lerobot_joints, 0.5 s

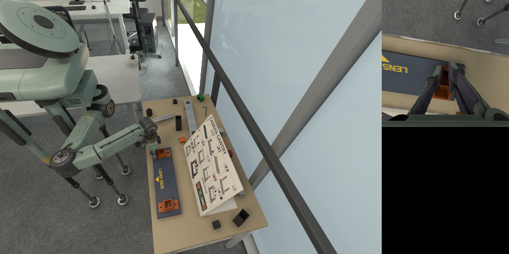R joints 106 93 -82 135 97 -94 15, 489 -211 40, 0 -1 -100, -24 97 0, 14. Torso joints 619. Base. Camera 587 -794 939, 12 64 -76, 99 -14 4
{"j1.pos": 106.1, "j2.pos": 93.0, "j3.pos": -82.4, "j4.pos": 135.0, "j5.pos": 97.3, "j6.pos": -93.6, "j7.pos": 15.4, "grip.pos": 12, "t1.pos": 619.1, "forward.pos": 0.0, "left.pos": 0.0, "turn_left.pos": 0.0}

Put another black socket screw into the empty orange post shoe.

{"j1.pos": 97.2, "j2.pos": 98.3, "j3.pos": -75.9, "j4.pos": 128.8, "j5.pos": 105.2, "j6.pos": -96.0, "j7.pos": 19.5, "grip.pos": 12, "t1.pos": 619.2, "forward.pos": 0.1, "left.pos": 0.0, "turn_left.pos": 0.0}
